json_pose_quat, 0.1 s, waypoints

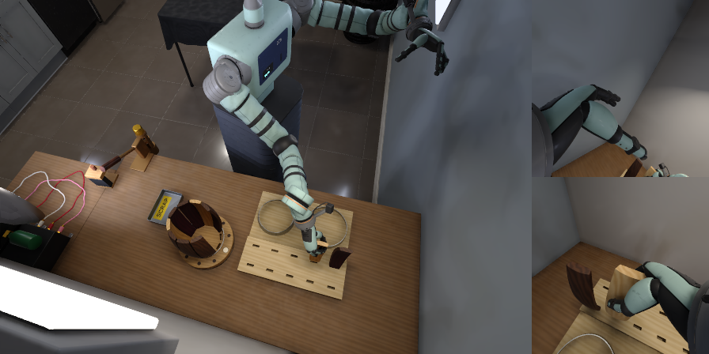R 560 -450 219, 45 34 -83, 31 -92 -21, 8, tips 13 27 104, 17 47 105, 3 48 105. L 540 -20 603, -4 -98 -22, -99 7 -15, 81, tips 13 10 103, 18 -89 104, 3 -89 105. Base. Camera 581 -717 1115, -31 37 -88, 82 57 -5
{"right": {"position": [0.560, -0.450, 0.219], "rotation": [0.147, -0.947, -0.127, -0.257], "gripper": 0.008, "thumb": [0.013, 0.027, 0.104], "index": [0.017, 0.047, 0.105], "middle": [0.003, 0.048, 0.105]}, "left": {"position": [0.540, -0.020, 0.603], "rotation": [0.416, 0.494, -0.603, 0.468], "gripper": 0.081, "thumb": [0.013, 0.010, 0.103], "index": [0.018, -0.089, 0.104], "middle": [0.003, -0.089, 0.105]}, "base": [0.000, 0.000, 0.000]}

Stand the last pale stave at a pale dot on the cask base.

{"right": {"position": [0.560, -0.450, 0.238], "rotation": [0.147, -0.947, -0.126, -0.255], "gripper": 0.000, "thumb": [0.015, 0.040, 0.100], "index": [0.017, 0.038, 0.102], "middle": [0.004, 0.044, 0.104]}, "left": {"rotation": [0.413, 0.495, -0.605, 0.467]}, "base": [0.000, 0.000, 0.001]}
